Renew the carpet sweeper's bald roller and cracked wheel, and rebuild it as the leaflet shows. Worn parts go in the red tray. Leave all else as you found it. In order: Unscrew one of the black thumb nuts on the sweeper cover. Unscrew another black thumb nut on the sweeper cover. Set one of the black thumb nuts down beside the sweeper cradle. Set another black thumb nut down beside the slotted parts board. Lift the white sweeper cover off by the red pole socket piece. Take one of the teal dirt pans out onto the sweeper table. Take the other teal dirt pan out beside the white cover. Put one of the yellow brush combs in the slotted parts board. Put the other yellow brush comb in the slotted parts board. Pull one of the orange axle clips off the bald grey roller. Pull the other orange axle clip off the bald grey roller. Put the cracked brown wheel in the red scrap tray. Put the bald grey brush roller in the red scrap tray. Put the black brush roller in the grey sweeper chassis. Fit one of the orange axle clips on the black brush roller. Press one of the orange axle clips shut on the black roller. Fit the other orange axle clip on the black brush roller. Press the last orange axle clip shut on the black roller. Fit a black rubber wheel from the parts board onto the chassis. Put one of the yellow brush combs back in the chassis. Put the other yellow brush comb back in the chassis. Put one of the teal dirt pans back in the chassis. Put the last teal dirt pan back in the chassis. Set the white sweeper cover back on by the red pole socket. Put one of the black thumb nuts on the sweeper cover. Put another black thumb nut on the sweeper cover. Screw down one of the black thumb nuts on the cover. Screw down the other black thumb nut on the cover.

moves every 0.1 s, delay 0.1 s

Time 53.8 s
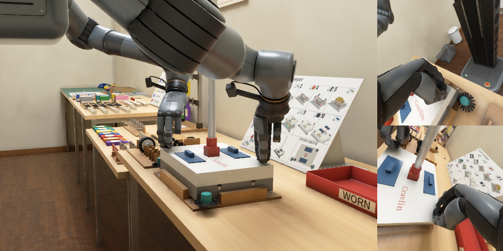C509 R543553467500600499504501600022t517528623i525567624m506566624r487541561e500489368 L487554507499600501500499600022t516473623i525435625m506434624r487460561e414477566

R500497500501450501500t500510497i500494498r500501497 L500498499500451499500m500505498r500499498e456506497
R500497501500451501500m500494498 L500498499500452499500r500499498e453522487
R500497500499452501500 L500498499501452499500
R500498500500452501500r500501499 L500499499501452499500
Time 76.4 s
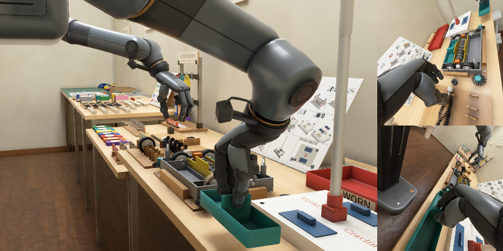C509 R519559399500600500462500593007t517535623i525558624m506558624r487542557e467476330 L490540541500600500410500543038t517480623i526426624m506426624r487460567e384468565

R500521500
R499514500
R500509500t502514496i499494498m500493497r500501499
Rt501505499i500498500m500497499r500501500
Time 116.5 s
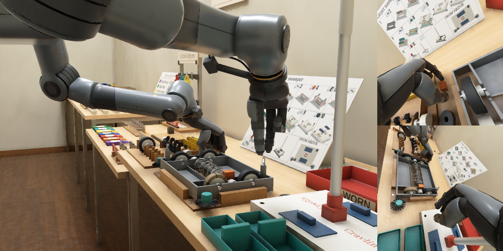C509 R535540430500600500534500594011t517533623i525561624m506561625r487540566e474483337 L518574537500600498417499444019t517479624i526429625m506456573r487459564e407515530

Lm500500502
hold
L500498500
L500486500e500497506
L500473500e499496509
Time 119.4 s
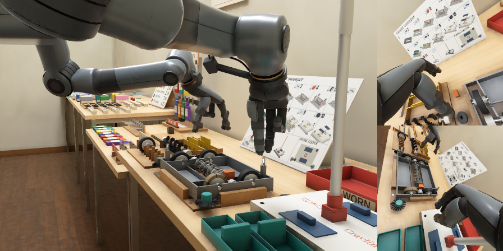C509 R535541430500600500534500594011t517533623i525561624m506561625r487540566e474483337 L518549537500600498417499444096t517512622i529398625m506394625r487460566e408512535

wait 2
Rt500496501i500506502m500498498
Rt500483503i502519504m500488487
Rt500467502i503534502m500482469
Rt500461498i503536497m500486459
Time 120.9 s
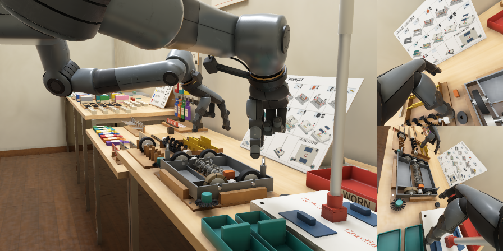C509 R535541430500600500535500594069t517487622i529601625m506544575r487540566e474483337 L518549536500600498416499445096t517512622i529398625m506393624r487460566e407512535

R496501510500508500500t500511502i499490500 L495498487499517496500i500503499m500505500
R496501511500510499500t500513501 L495498486499519495500t500493500m500505500
R496502512500511499500t500512500i499493499 L495498486499519495500t499494500i500499498m500505500
R496502512500511500500t500510499i499491499 L496498486498519496500t499493500i500502499m500505500
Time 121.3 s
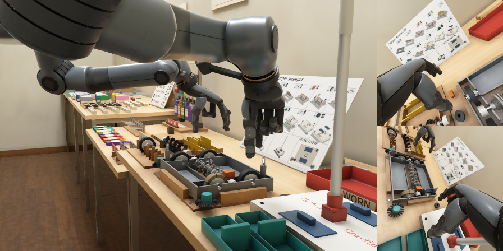C509 R534541434500600500547500588050t517501624i528590625m506544575r487540566e472489340 L517549531506600497405505469081t517499623i528403625m506399624r487460566e400509539

R496502512500511500500t500510500i499490500 L496498485498520496500t500492500i499506500m500505500
R496502513500511500500t500511500i499488500 L496498485498520495500t500493500m500505500
R496502513500511500500t500511500i499488500 L495498485499519495500t500494500i499506500m500505500
R496502512500511499500t500509500i500495500 L495499485499519496500t500496500i499506500m500505500
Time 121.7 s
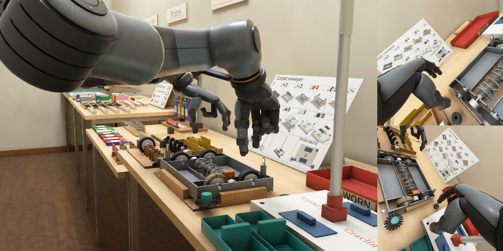C509 R532542440500600500561500579030t517514624i526577625m506544575r487540566e469497345 L515548524511599493401511497066t517490623i528409625m506406624r487460566e397504545

R495502512500511500500t500502500i500498500 L495499485498520496500t500496500i499506500m500505500
R496502512500511500500i500495499m500500499 L496498486498520495500t500497500i499506500m500505500e502478522
R497502513500511500500t500499500i500497500m500499500 L496498486498519495500t500497500i499505500m500505500
R496502513500511500500i500499500 L496498486498519496500t500497500i500505500m500505500
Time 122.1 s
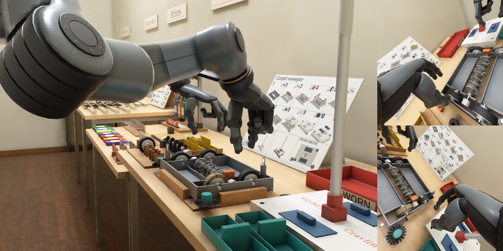C509 R530543445500600500573500568023t517518624i526571625m506544575r487540566e467504352 L513547518515598487405518526055t517486623i527416625m506412624r487460566e397496554

R496502513500511500500t500507499i500496499m500500499r500500499 L496498485498520496500t500497500i500505500m500505500
R496502512500511499500t500503500i500501500m500501500r500501500 L496498485499520496500t500497500i500505500m500505500
R496502512500511499500t500503500i500497500 L496498486499520496500t500497500i500505500m500505500
R496502512500511500500i500502501m500500501r500500501 L496499486498520496500i500505500m500505500
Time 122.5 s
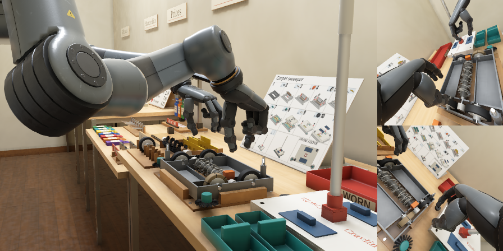C509 R528544451500600500584500555018t517522623i526569624m506544575r487540566e465510360 L512546511517597481418524552046t517483623i526422625m506418624r487460566e402486561

R496502512500511500500 L497499486498520496500t500497500i500505500m500505500
R496502512500511500500 L498499486498520496500t500497500i500505500m500505500
R497503511500511500500 L498500487499520496500t500497500i500505500m500505500
R497503511500510500500 L499500486499519495500t500497500i500505500m500505500
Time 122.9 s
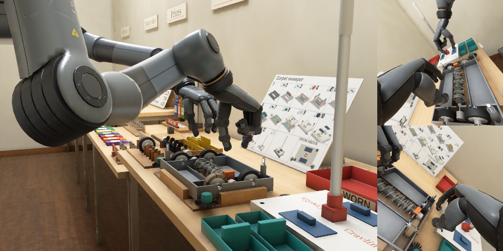C509 R527545456500600500592500540019t517522624i526570625m506544575r487540567e463514368 L511546505516595474439530573037t517480623i526428625m506424624r487460566e409483563

R497504510500511500500 L500500482498516496500t500497500i500505500m500505500
R497504508500511500500 L501502477499511498500t500497500i500505500m500505500
R497506507500510500500 L504506471500506499500t500496500i500505500m500505500
R498506507500508499500 L508510467t500496500i500505500m500505500
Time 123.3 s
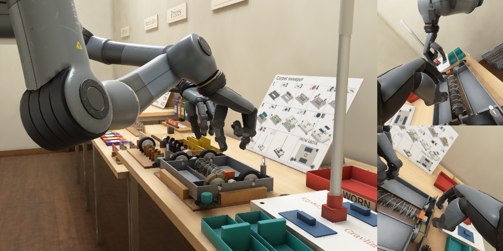C509 R525546460500600500597500524019t517522624i526570625m506544575r487540567e462517375 L511547496515594470456534583028t517476623i525434625m506430624r487460566e415488559

R498509507500505500500 L509513469t500496500i500505500m500505500
R498511506 L508514475t500496500i500505500m500505500
R498512504500500500500 L506515482t500496500i500505500m500505500
R498512503 L504515487t500496500i500505500m500505500
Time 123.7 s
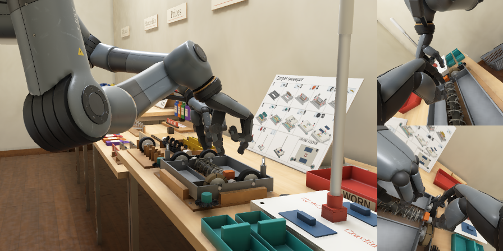C509 R525550462500600500598500518019t517522624i526570625m506544575r487540567e461518378 L514552485515594470457534584018t517472624i525439625m506436625r487460566e420493555

R499509502 L502514491t500496500i500505500m500505500
R500506500 L502512494t500496500i499505500m500505500
R500504500 L501508496t500496500i500505500m500505500
L501503498t500495500m500505500
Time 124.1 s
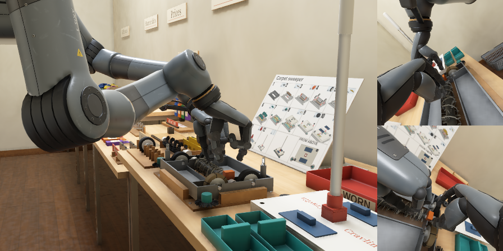C509 R524554463500600500598500518019t517522624i526570625m506544575r487540567e460518378 L516559480515594470457534584006t517467624i524446625m506442625r487460566e423496551

R500501500 L500501500t500495500m500505500
Lt500495500m500504500
Lt500495500
Lm500501500
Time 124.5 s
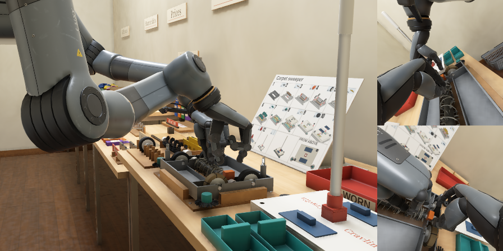C509 R524555463500600500598500518019t517522624i526570625m506544575r487540567e460518378 L516559480515594470457534584000t517462624i524448625m506448625r487460566e423497551

Lt500496499i500503499m500503499
Lt501491497i500505498m500505498r500500497
L500500500t501493497m500504498
Lt500497499i500503499m500501500r500500497
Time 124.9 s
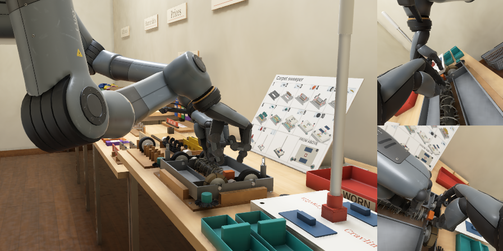C509 R524555463500600500598500518019t517522624i526570625m506544575r487540567e460518378 L516559480515594470457534584000t517459623i524448625m506451624r487460564e423497551

Lr500500497
L500499500
Lr500499498
hold
hold
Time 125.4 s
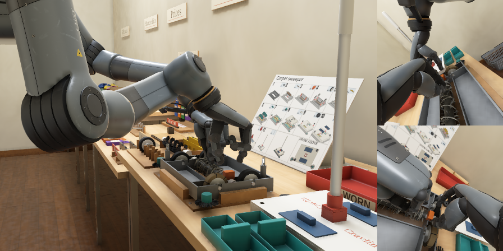C509 R524555463500600500598500518019t517522624i526570625m506544575r487540567e460518378 L516559480515594470457534584000t517460624i524448625m506450624r487459561e423496551

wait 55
R498507501 L504503500
R496513501500499500500 L507505501
R497515501
R499513500t500503500i500496500
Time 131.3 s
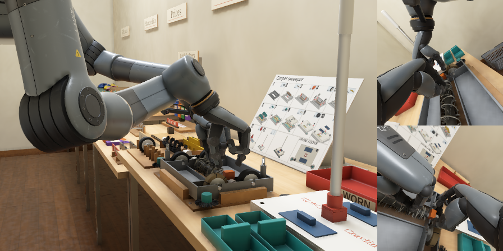C509 R523558464500600500598500519019t517522624i526570625m506544575r487540567e459519378 L518560480515594470457534584000t517460624i524448625m506450624r487459561e425497550

R500509500t500505500i500494500 L500500500
R500506500t500505500
R500504500t500505500i500494500
Rt500504500i500499500
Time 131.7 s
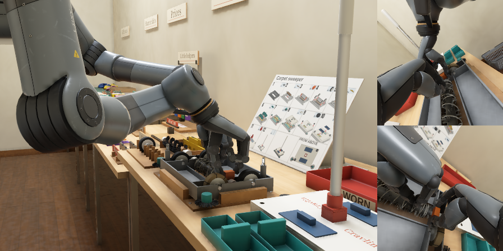C509 R523562464500600500598500519012t517527624i525566625m506544575r487540567e459519378 L518560480515594470457534584000t517460624i524448625m506450624r487459561e425497550

R499501499t500504500
Rt500506498i499491497m500500499r500500499
Rt501517494i498479492m500500497r500500497 Lr500500501
Rt503527489i498468485
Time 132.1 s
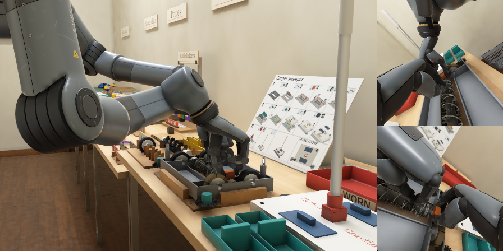C509 R523562464500600500598500519008t517529623i525565625m506544575r487540566e458519378 L518560480515594470457534584000t517460624i524448625m506450624r487459561e425497550

R500500500t503529488i497468484m500500497r500500497
Rt504529488m500500497r500500497
Rm500500497r500500497 L500502500
Rm500500497r500500497 L500506500
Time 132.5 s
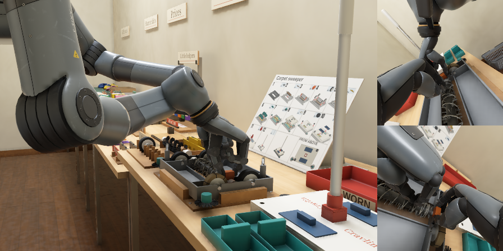C509 R523562464500600500598500519007t516530623i525563625m506544571r487540563e458519378 L518560480515594470457534584000t517460624i524448625m506450624r487459562e425497550

Rm500500497r500500497 L500511500t501491497i500505498m500503498
L500516500t502481492i499512495m500509495r500500499
Ri497469485m500500497r500501497 L500519500t504473486i498519491m500514491r500500498
R501497500 Lt503477487i498519491r500500497
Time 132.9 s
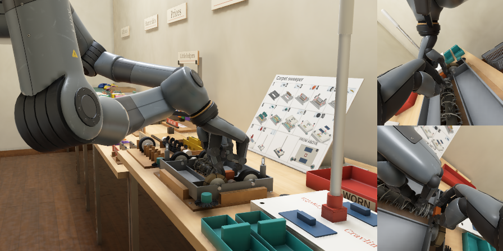C509 R523562464500600500598500519006t516531623i525563625m506544568r487540559e458519378 L518561480516594470457534584000t518453621i524445626m506451624r487459562e425498549

R501494500t505528489m500500497 L498516500m500512493
R501492500r500501499 Lm500511494r500499498
R501493500 Lt503480489i498521491r500499498
R502494500
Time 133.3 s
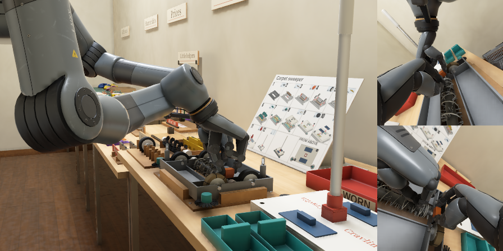C509 R523560463500600500598500519006t513531622i525563625m506544564r487542557e459519378 L519562480517594469458535584000t518450620i524444626m506453622r487458558e425498548

R502495500t509528489m500501499r500501499
Lr500499499
R502500501
hold
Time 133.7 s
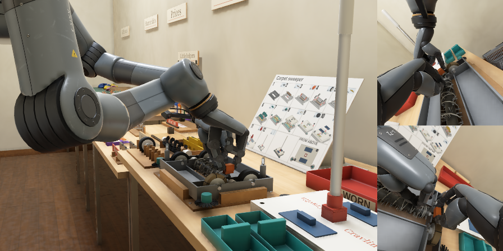C509 R523558463500600500598500519006t513531622i525563625m506545564r486543556e459519378 L519562480517594469458535584000t518450620i524444626m506453622r486458557e425498549

Rt510528489i497469485
hold
hold
R502501501
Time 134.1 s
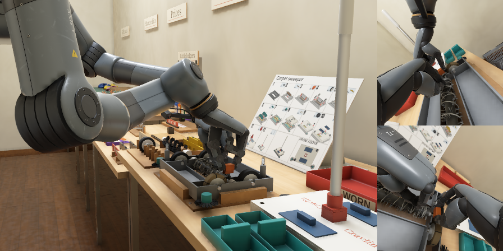C509 R523558463500600500598500519006t514531623i525563625m506545563r486543556e459519378 L519562480517594469458535584000t518450620i524444626m506453622r486457556e425498549

R503501501
Rt510529488
hold
hold
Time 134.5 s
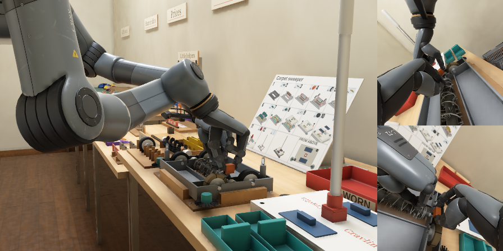C509 R523558464500600500598500519007t514531623i525563625m506545563r486543556e459519378 L519562480517594469458535584000t518450620i524444626m506453622r486457556e425498549

R502491500t509524491i498473488 L497503501t503483491i498519492m500508495r500501501
R503481498t509520493i498476490 L496491502t501496498i499510496m500499499r500502504
R510477488t508518494i498479491e507496492 L495479510500500501500t500511503i500498499m500489502r500504507
R517480475500501500500t506516495i498481493 L493470520t499516503i501493500m500486503r500501506
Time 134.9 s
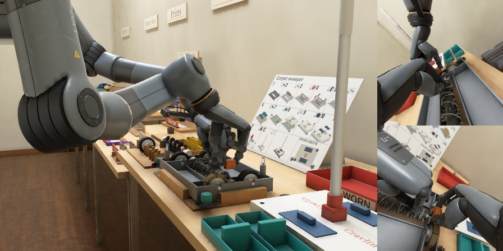C509 R525553463500600500598500519008t518530623i525563625m506545563r486543556e460518377 L518559481515594470457534584000t518452620i524444626m506453622r487458559e423496551

R523490465t504516495i498482493 L487470530i500495499r500500506e483478522
R525503462500501500500t503515496i499483494 L484473537500499501500r500500504
R519519472t503514496i499484494 L482480542503493503500m500498500
R510532485t502514496 L480487544506486506500
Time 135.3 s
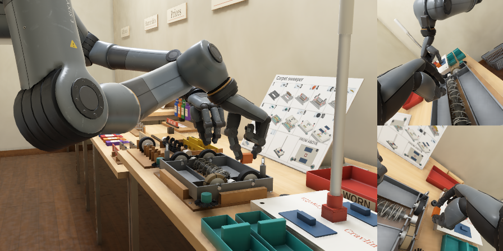C509 R533550450500600501598500518009t519529623i525563625m506545563r486543556e461516370 L513548493516594470456534583010t517466623i525439625m506440625r487460565e417489559

R503538495t502514496i498485495 L479492546507482508500
R499538499e496501501 L478494546507481508500
R499531500t503513496i499486495e498501502 L478495545507482507500
R500522500500500499500e498501502 L479496544508482507500
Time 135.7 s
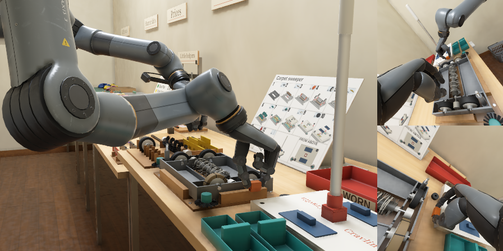C509 R536567446500600500598500518009t519528623i525563625m506545563r486543556e459516368 L502543516511598484431519570012t517467623i525439625m506439624r487460566e399472567

R500516500 L480496545508482508500
R500510500t502510498i499490497 L480496544507483507500
R500505500t501504499i500497499 L483496538506485506500
Rt500499500i500501500 L486497529505488505500
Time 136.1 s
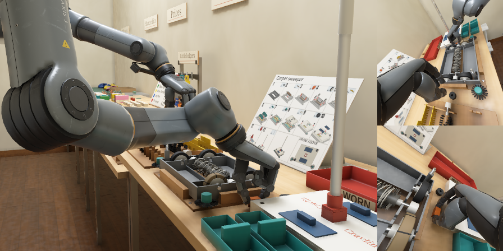C509 R536573446500600500598500518010t519528623i525563625m506545563r486543556e458516369 L493541535503600497414504551012t517467623i525439625m506439624r487460566e390459569

Rt500499500i500501500 L493498516503493503500
Rt500498500i500502500 L498500505
Rt500498500i500502500
Rt500494500i501507500m500500502r500499502
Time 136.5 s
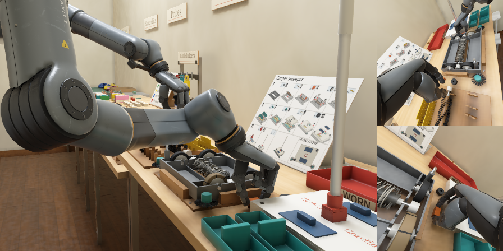C509 R536573446500600500598500518013t519526623i525565625m506545563r486543556e458516369 L490540541500600500410500543012t517467623i525439625m506439624r487460566e388456569

Rt499495500m500499505r500499505
Rt499497500m500498507r500499505
R499499500t499500500i500501500m500499508r500499505
R498499499m500500506r500499505
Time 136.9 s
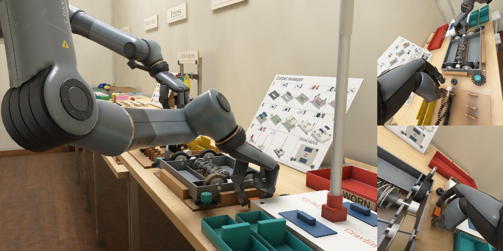C509 R536573446500600500598500518020t518521623i526571625m506544568r487542560e458516369 L490541541500600500410500544012t517467623i525439625m506439624r487460566e388456569

Rt499500500r500499505
Rm500500502
hold
Rm500500501r500500501
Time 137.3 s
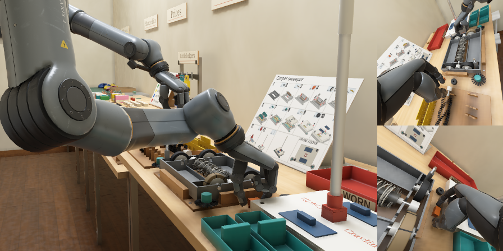C509 R535573446500600500598500518019t517521623i526571625m506544574r487540566e458516369 L490541541500600500410500544012t517467623i525439625m506439624r487460566e388456569

R500495500
R500483500
R500470500
R500459500
